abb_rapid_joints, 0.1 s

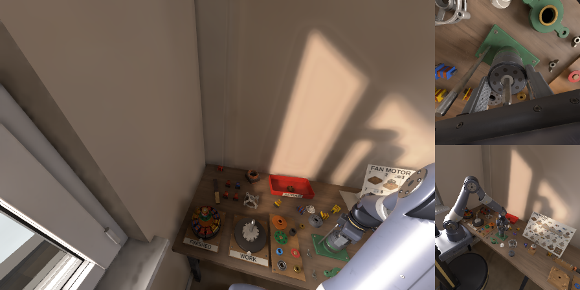R joints 32 38 95 0 47 -90, 425 -225 109, 0 0 -100, -85 53 -1, 57. Torso joints 523. Base. Camera 24 179 764, 77 24 -59, 30 -95 0
MoveAbsJ [31.7,38.0,94.9,-0.1,46.7,-89.9], vmax, fine, tool0;
g_MoveTo 56.8;
Set_torso [522.7];
Set_base [0.0,0.0,0.0];

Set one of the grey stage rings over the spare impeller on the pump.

MoveAbsJ [31.6,38.5,94.9,-0.1,46.2,-89.9], vmax, fine, tool0;
g_MoveTo 46.8;
Set_base [0.1,0.1,0.0];
